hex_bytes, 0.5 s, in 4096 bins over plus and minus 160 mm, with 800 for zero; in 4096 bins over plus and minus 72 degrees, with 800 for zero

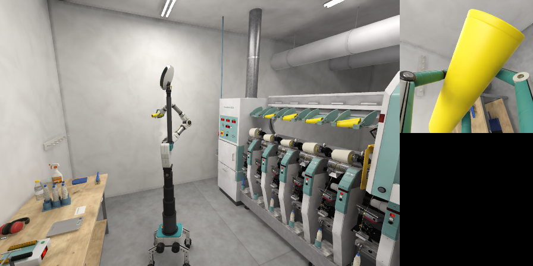R -572 199 2248, -66 51 55, 39 86 -33, 27, tips 0 -21 199, 17 10 199, -17 10 199. Base. Camera 1925, 0 18 98, 100 0 0

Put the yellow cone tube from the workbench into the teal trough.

7EE7EA840800800800DAB8008008008008008008008008006A77BD798
